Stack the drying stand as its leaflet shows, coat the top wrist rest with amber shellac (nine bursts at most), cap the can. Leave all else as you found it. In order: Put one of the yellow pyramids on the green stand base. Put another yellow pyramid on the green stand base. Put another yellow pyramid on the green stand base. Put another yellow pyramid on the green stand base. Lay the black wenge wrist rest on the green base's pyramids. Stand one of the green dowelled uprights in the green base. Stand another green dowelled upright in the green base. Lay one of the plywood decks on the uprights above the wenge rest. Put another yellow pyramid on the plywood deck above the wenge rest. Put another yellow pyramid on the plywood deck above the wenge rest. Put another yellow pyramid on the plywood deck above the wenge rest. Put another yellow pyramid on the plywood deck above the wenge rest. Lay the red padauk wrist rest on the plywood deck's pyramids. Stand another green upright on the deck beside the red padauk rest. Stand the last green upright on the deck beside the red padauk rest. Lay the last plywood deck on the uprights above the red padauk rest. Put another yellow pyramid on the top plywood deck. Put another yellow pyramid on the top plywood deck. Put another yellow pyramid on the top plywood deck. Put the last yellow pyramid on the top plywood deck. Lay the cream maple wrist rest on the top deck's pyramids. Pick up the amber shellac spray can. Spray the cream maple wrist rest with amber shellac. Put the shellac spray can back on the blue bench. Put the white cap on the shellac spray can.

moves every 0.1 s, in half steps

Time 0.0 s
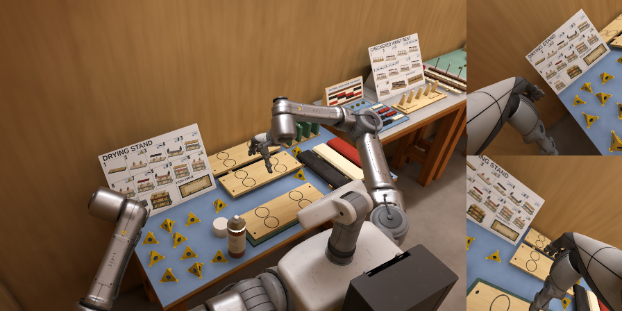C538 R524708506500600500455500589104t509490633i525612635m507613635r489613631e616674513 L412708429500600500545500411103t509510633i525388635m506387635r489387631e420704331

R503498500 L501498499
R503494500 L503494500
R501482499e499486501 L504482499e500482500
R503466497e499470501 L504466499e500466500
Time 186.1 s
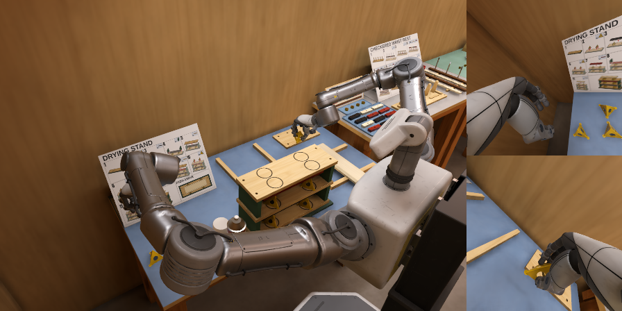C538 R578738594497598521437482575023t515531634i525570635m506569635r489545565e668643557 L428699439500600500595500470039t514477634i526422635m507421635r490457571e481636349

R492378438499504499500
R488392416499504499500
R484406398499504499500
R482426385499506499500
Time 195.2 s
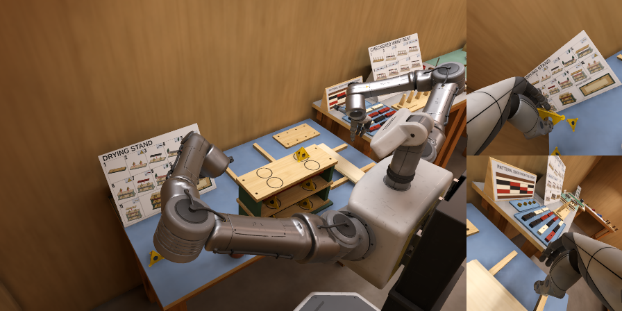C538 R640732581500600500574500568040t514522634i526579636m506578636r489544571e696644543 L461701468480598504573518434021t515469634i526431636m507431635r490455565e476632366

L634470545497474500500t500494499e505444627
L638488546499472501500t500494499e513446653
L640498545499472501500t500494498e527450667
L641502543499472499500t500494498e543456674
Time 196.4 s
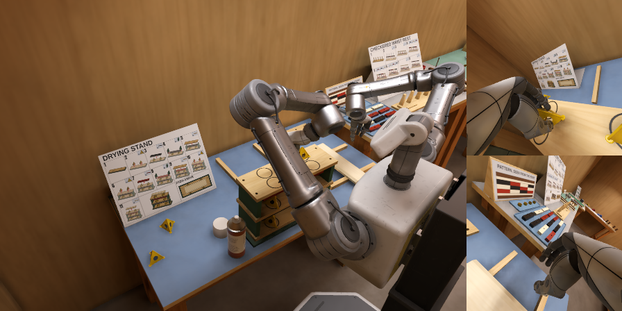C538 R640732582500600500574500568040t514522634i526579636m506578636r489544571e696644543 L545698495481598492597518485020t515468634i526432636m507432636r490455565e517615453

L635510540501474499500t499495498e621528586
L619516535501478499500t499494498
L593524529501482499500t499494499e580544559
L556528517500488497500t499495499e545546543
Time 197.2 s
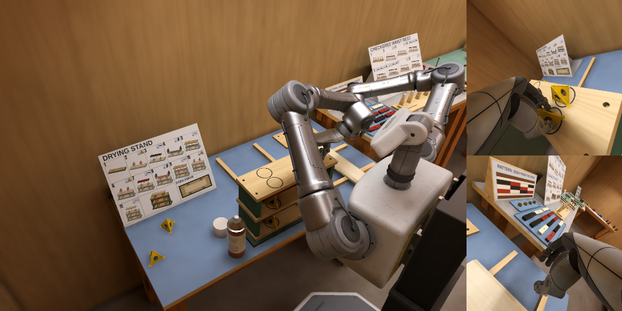C538 R640732582500600500574500568040t514522634i526579636m506578636r489544571e696644543 L573705504483598488598517504020t515468634i526432636m507431636r490455565e541626471

Lt499495499
Lt499496499i500503499
Lt500498500i500501500m500501500
Lt500501500i500499500m500499500
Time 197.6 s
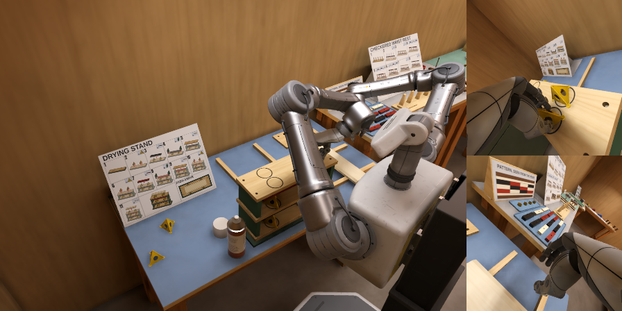C538 R640732582500600500574500568040t514522634i526579636m506578636r489544571e696644543 L573705504484598488598517504021t515469634i526432636m507431636r490456565e541626471

hold
Lt500501500i500499500m500499500
Lt500501500i500499500m500499500
Lt500503500i500497500m500497500
Lt499506500i499492500m500493500r500500501
Lt499507500i499490500m500490500r500501504
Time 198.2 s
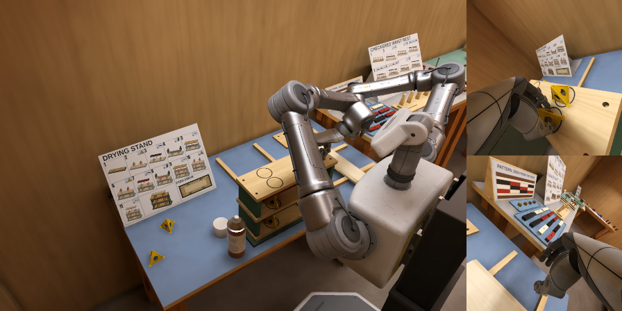C538 R640732582500600500574500568040t514522634i526579636m506578636r489544571e696644543 L573705504484598488598517504032t515474635i526425636m507425636r490456566e541626471

Li500494500m500494500r500501505
hold
Lr500500502
Li500501500
L500482497r500500501
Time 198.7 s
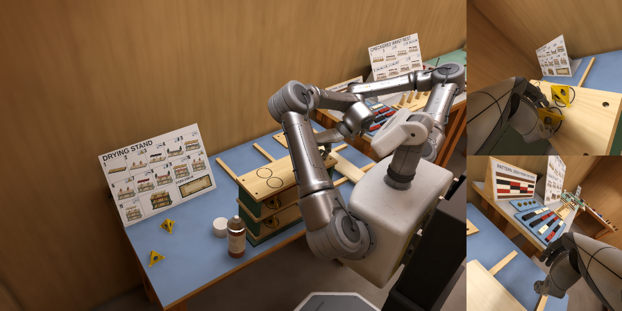C538 R640732582500600500574500568040t514522634i526579636m506578636r489544571e696644543 L573705504484598488598517504040t514478634i526421636m507421636r490456570e541626471

L500462497
L497444497
L492438494e504456473
L459452490e492440458
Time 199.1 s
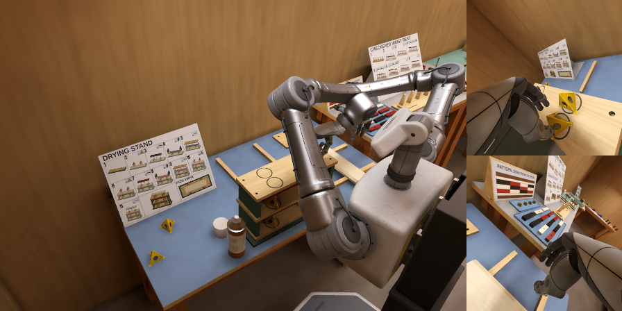C538 R640732582500600500574500568040t514522634i526579636m506578636r489544571e696644543 L572695504484598489598517504040t514478634i526422636m507421636r490457571e540620467

L418472482501502501500e474432442
L384492477500504500500e442450439
L370504474e418476446
L367514474500502500500
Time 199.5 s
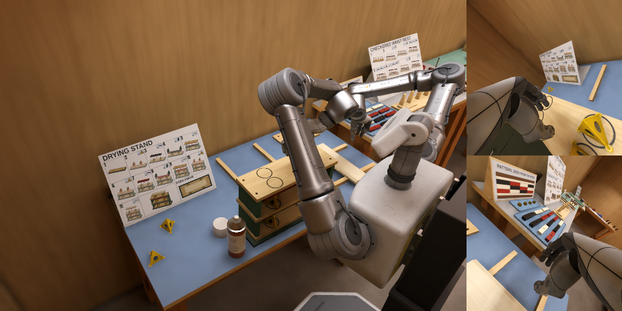C538 R640732582500600500574500568040t514522634i526579636m506578636r489544571e696644543 L552693500484598489599517502040t514478634i526422636m507421636r490457571e529609455

L366518475500504500500
L367518474
L366518472500504503500
L369518472
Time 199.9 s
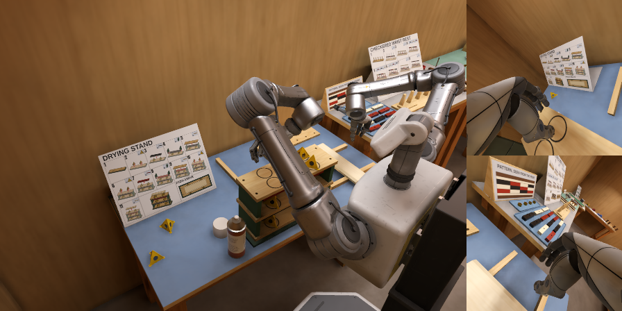C538 R640732582500600500574500568040t514522634i526579636m506578636r489544571e696644543 L524697496484598489599516499040t514478634i526422636m507421636r490456571e509611443

L367518474501504501500e428514436
L367520474
L367520474501504501500
L367520474
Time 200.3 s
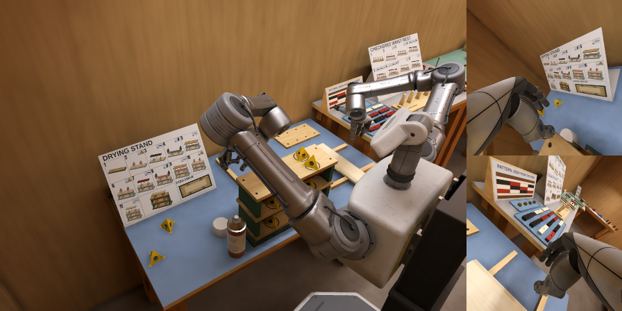C538 R640732582500600500574500568040t514522634i526579636m506578636r489544571e696644543 L497701491484598490599516497040t514478634i526422636m507421636r490457571e494614429

L364518474500504503500
L364518474
L367520474501504501500e459528442
L369526475
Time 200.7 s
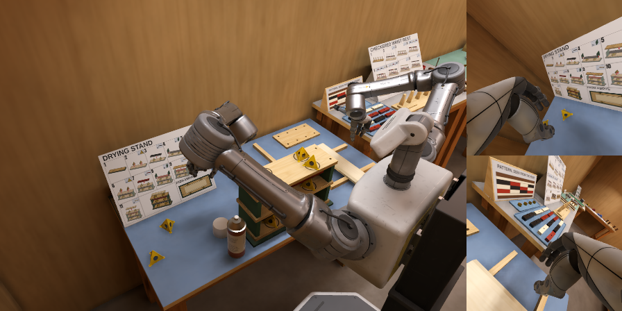C538 R640732582500600500574500568040t514522634i526579636m506578636r489544571e696644543 L469706486483598490599516494040t514478634i526422636m507421636r490456571e484620415

L371534475501504501500
L379554477
L390574479503504503500
L411598484
